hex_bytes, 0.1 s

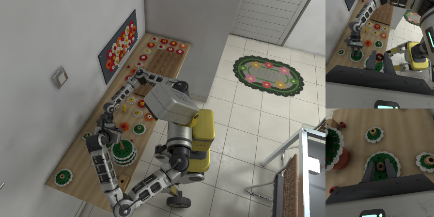R -333 1249 615, -17 71 -68, -97 0 24, 30. L -196 920 509, 20 71 68, 96 0 -29, 21. Base. Camera 1288, 2 82 57, 100 -3 0

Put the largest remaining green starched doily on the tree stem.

7F67FF80C800800800BE07E17FF822800800800D2D800800800
